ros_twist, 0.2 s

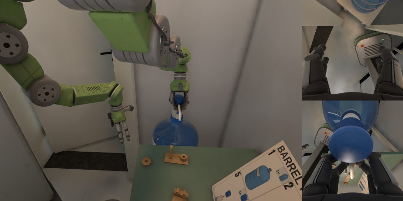R 543 -28 121, -22 -21 -95, 65 -76 2, 0, tips 18 -7 144, 18 3 144, -18 5 145, -18 -4 145. L 331 199 -25, 0 0 -100, -32 -95 0, 126, tips 18 74 147, 18 -74 147, -18 -74 147, -18 74 147. Base. Camera -77 -430 636, 61 58 -54, 68 -73 -1

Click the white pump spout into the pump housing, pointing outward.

right_twist: {linear: {x: -0.013, y: -0.002, z: 0.007}, angular: {x: 0.00, y: 0.00, z: 0.00}}
right_gripper: {position: 0.000}
right_thumb: {thumb_x: 0.000, thumb_y: 0.000, thumb_z: 0.000}
right_index: {index_x: 0.005, index_y: 0.009, index_z: 0.009}
right_middle: {middle_x: 0.000, middle_y: 0.000, middle_z: 0.000}
right_ring: {ring_x: 0.000, ring_y: -0.007, ring_z: 0.003}
left_twist: {linear: {x: -0.004, y: 0.001, z: 0.001}, angular: {x: 0.00, y: 0.00, z: 0.00}}
left_gripper: {position: 0.126}
left_thumb: {thumb_x: 0.000, thumb_y: 0.000, thumb_z: 0.000}
left_index: {index_x: 0.000, index_y: 0.000, index_z: 0.000}
left_middle: {middle_x: 0.000, middle_y: 0.000, middle_z: 0.000}
left_ring: {ring_x: 0.000, ring_y: 0.000, ring_z: 0.000}
cmd_vel: {linear: {x: 0.000, y: 0.000}, angular: {z: 0.00}}
